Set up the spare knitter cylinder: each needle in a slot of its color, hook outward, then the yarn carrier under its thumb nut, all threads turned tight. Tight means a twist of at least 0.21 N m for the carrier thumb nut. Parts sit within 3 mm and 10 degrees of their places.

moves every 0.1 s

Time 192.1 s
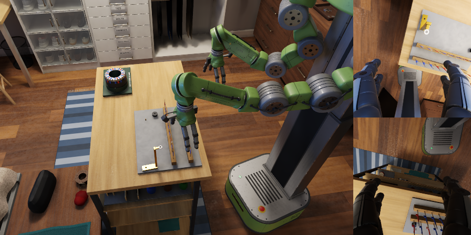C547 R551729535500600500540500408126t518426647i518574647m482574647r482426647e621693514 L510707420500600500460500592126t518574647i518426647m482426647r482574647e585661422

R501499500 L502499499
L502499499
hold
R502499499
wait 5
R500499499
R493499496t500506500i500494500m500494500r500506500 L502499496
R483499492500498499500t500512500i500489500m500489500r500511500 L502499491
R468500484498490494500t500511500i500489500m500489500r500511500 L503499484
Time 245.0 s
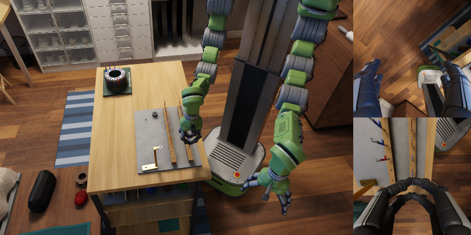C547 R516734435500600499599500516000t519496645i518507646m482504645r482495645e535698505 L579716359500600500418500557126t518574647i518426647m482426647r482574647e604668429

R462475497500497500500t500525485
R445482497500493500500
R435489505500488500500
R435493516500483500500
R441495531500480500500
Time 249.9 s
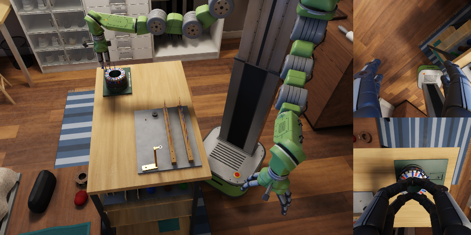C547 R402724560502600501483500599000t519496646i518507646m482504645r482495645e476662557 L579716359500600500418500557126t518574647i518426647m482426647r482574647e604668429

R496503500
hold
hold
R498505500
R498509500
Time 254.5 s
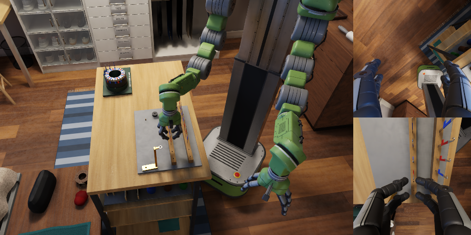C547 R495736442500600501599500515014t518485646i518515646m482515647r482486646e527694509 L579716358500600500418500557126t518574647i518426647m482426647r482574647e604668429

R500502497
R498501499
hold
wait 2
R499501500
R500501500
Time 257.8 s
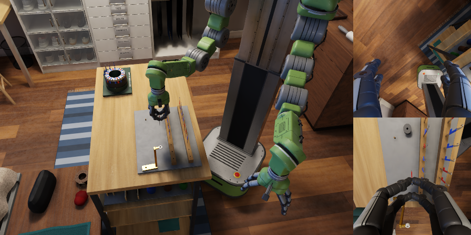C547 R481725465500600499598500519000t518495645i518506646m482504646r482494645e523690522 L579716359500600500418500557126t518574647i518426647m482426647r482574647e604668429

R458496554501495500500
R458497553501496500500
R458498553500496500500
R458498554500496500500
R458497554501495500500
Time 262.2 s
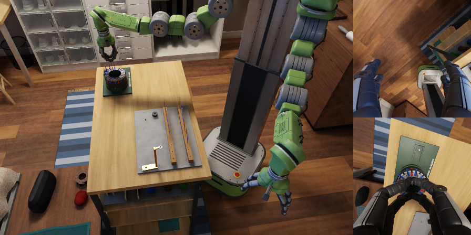C547 R407724571504600500591496542000t518495645i518506646m482504646r482494645e479668562 L579716359500600500418500557126t518574647i518426647m482426647r482574647e604668429

R497505499
R498509499
R498513499
R498514499
R497512500
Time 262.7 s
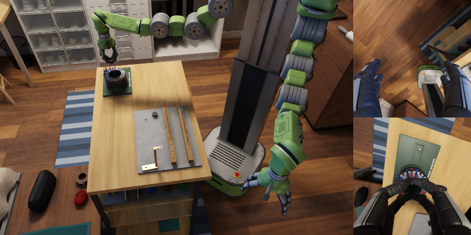C547 R408728570504600500591496542000t518495645i518506646m482504646r482494645e480670562 L579716359500600500418500557126t518574647i518426647m482426647r482574647e604668429

R497509500t500518490i500471482m500472482r500527483
Rt500507497i500489495m500490495r500510495
Rt500499500i500501500m500501500r500499500
Rt500499500i500501500m500501500
Rt500499500i500501500m500501500r500499500
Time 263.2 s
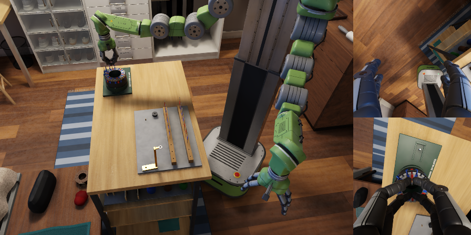C547 R408730570504600500591496542000t518492646i518508647m482506646r482492646e480671562 L579716359500600500418500557126t518574647i518426647m482426647r482574647e604668429

Rt500498499i500501499m500501499r500499499
Ri500501499
hold
R498501499t500498500i500502500m500502500r500498500
R501497495t500496501i500505501m500507501r500495501
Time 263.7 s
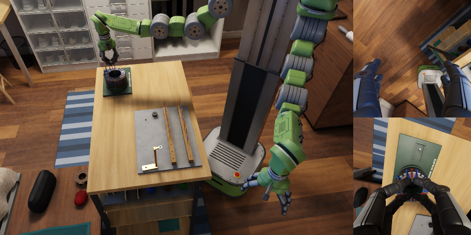C547 R408729570504600500591497542005t518490645i518510646m482508646r482490645e480671562 L579716359500600500418500557126t518574647i518426647m482426647r482574647e604668429

R507493489t500496501m500507501r500495501
R520494475500501500500t500497501m500506501r500496501
R533497461t500498501i500502500
R543500451500502499500
R546502448500503499500
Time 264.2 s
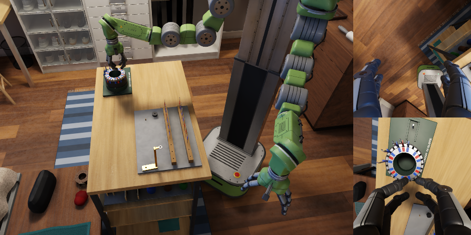C547 R423726552503600500592498540013t518485647i518514646m482515647r482486646e493678555 L579716359500600500418500557126t518574647i518426647m482426647r482574647e604668429

R547504446500504499500
R546506446500504499500
R546507447500504499500
R547508447499504499500e542508488 Le503502500
R547508446499505499500e538507490
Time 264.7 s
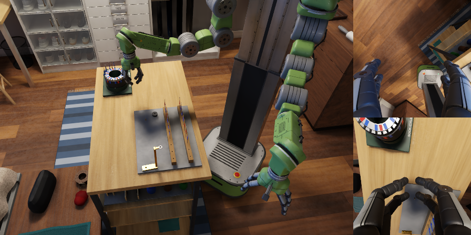C547 R448728524501600500594499533013t518485647i518515646m482515647r482486646e514686545 L579716359500600500418500557126t518574647i518426647m482426647r482574647e604668429

R547509446500505499500e535506491
R547509446500504499500e531506492
R547508446499504499500e528506493
R547509446499505499500e523507492
R547508446500505500500
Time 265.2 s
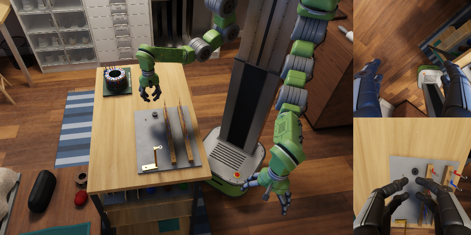C547 R472731495501600500597499525013t518485647i518515646m482515647r482486646e528690540 L579716359500600500418500557126t518574647i518426647m482426647r482574647e604669429

R547508446500504500500
R547508446499504499500
R547508446499504499500
R547508446499504500500
R547508446499504500500
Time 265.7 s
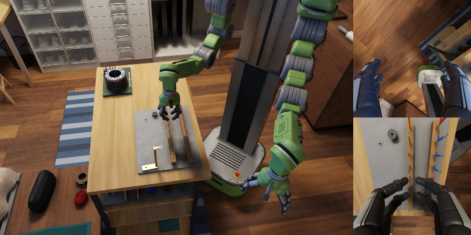C547 R496734467499600500598500518013t518485647i518515646m482515647r482486646e533694531 L579716359500600500418500557126t518574647i518426647m482426647r482574647e604669429

R547507447499503499500
R542506452500502499500
R535506460
R525505472
R515503482
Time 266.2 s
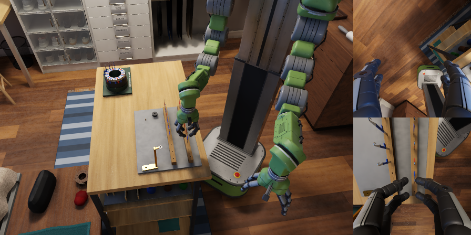C547 R515737446500600501599500516013t518485647i518515646m482515647r482486646e536695517 L579716358500600500418500557126t518574647i518426647m482426647r482574647e604669429

R506502491
hold
hold
hold
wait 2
R499501499
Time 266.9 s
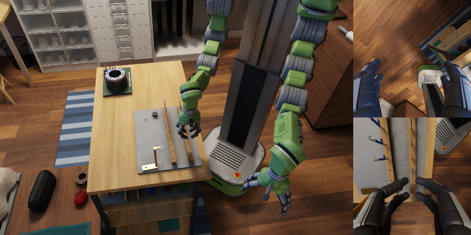C547 R516737445500600500599500516013t518485647i518515646m482515647r482486646e536695515 L579716359500600500418500557126t518574647i518426647m482426647r482574647e604669429

hold
hold
R499501500
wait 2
R499512500
R499522501499500500500
R499523502
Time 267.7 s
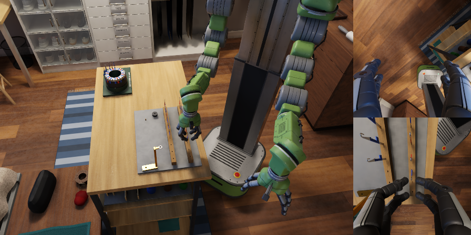C547 R516742445500600500599500516013t518485647i518515646m482515647r482486646e537697516 L579716359500600500418500557126t518574647i518426647m482426647r482574647e604669429

R499516501t500503500i500498500m500497500r500502500
R499509501t500506500i500495500m500495500r500504500
Rm500495500
Rt500506500i500495500m500495500r500504500
Rt500505500i500495500m500495500r500504500
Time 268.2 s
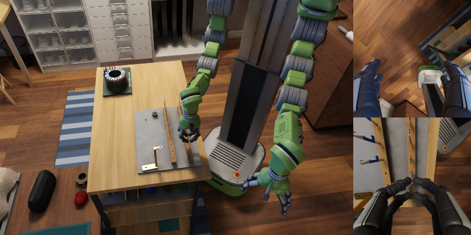C547 R516745445500600499599500516001t518493647i518509647m482509647r482490646e537699517 L579716359500600500418500557126t518574647i518426647m482426647r482574647e604669429

Rt500504500i500495500m500494500r500504500
Rt500501500i500500499r500504501
Rt500503499i500497499m500498499r500501500
Rt500513493i500483491m500484491r500515492
Rt500522487i500469482m500471481r500528482
Rt500527482i500461473m500464473r500536474
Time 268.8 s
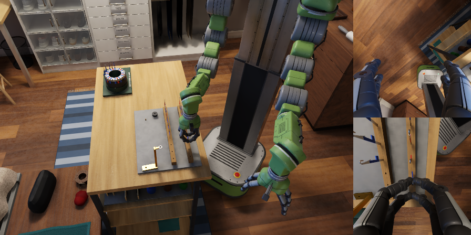C547 R516745445500600499599500516000t518496646i518508646m482504646r482494646e537699517 L579716359500600500418500557126t518574647i518426647m482426647r482574647e604669429

R498500499t500526483m500465474
R498499499r500534476
R498494499i500463474
R499489500
R499482500
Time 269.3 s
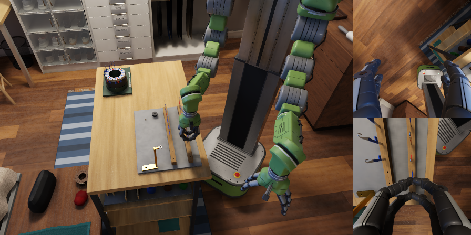C547 R516741445500600499599500516000t518496646i518507646m482504645r482494645e537698517 L579716359500600500418500557126t518574647i518426647m482426647r482574647e604669429

R498477500
R492473499
R482471499e495476492 Le504502499
R463475497501501500500
R446482497501503500500
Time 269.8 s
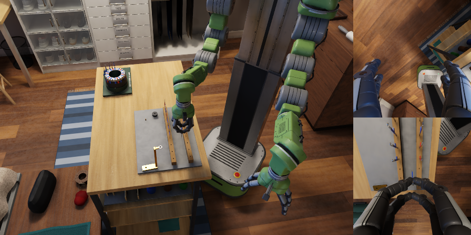C547 R506727445500600500599500515000t518496646i518507646m482504645r482494645e533689514 L579716359500600500418500557126t518574647i518426647m482426647r482574647e604669429

R436489504500504500500
R434492514499505500500
R441495529500506500500
R449496543500507500500
R456497552500508501500
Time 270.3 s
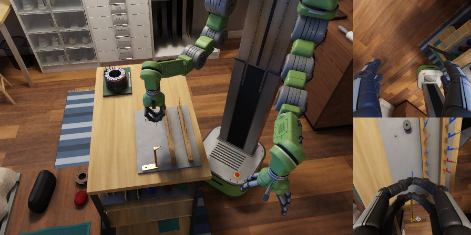C547 R476723460501600499600499504000t518496646i518507646m482504645r482494645e520684516 L579716358500600500418500557126t518574647i518426647m482426647r482574647e604669429

R460498556500508501500
R463499557500507500500
R463499557501507500500
R463499557501507500500
R463499558501507500500
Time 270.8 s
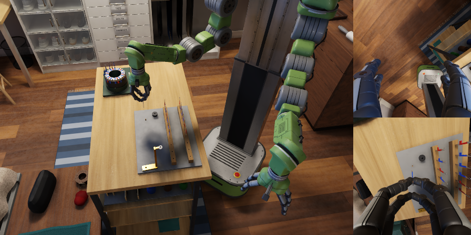C547 R458721491500600498600500491000t518496646i518507646m482504645r482494645e517684531 L579716359500600500418500557126t518574647i518426647m482426647r482574647e604669429

R464499558500507500500
R463498558500507501500
R463499558501507500500
R463499558501507500500
R463499557501507500500
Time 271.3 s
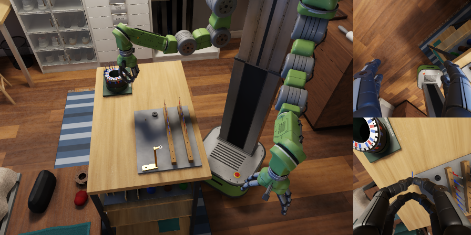C547 R441719522500600498598499478000t518496646i518507646m482504645r482494645e510682542 L579716359500600500418500557126t518574647i518426647m482426647r482574647e604669429

R463499557501507501500
R463499558501507501500
R463499558501507501500
R463499557500506500500
R464500556500504500500
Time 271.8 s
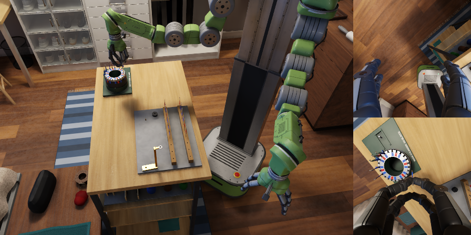C547 R423718554500600497594499467000t518496646i518507646m482504645r482494645e497677554 L579716359500600500418500557126t518574647i518426647m482426647r482574647e604669429

R468501550
R474502540501501501500
R482505525
R489507512
R495507503
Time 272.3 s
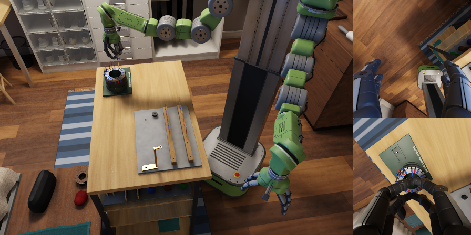C547 R415719570500600498594499466000t518496646i518507646m482504645r482494645e488673562 L579716359500600500418500557126t518574647i518426647m482426647r482574647e604669429

R497504500
hold
hold
hold
R497503502
R497504504499500499500
